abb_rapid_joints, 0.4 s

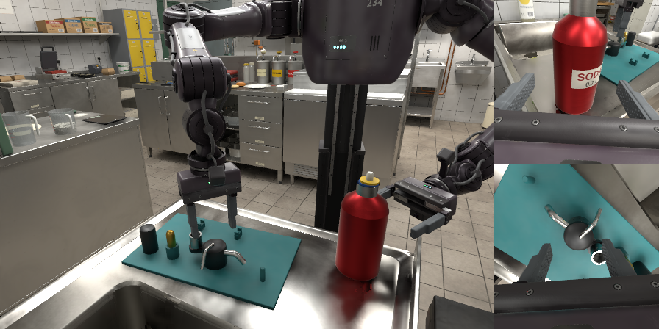R joints 84 40 -103 72 -71 1 -94, 561 -264 957, 1 2 -100, 60 -80 -1, 66. L joints 12 56 -65 104 15 14 -140, 458 77 961, 63 -76 -17, -77 -64 -1, 110. Torso joints 856. Base. Camera 1043 -62 1299, -89 -24 -38, -25 97 -3
T_ROB_R: MoveAbsJ [84.2,39.6,-103.1,72.2,-71.1,1.5,-93.7], vmax, fine, tool0;
T_ROB_R: g_MoveTo 66.3;
T_ROB_L: MoveAbsJ [11.9,56.2,-65.3,104.3,15.2,13.9,-140.1], vmax, fine, tool0;
T_ROB_L: g_MoveTo 110.0;
Set_torso [856.2];
Set_base [0.0,0.0,0.0];

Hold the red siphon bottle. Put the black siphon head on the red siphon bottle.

T_ROB_R: MoveAbsJ [83.7,38.0,-103.9,69.9,-71.3,1.3,-94.1], vmax, fine, tool0;
T_ROB_L: MoveAbsJ [11.9,56.2,-65.3,104.2,15.2,13.9,-140.1], vmax, fine, tool0;
Set_base [-0.1,0.0,0.0];
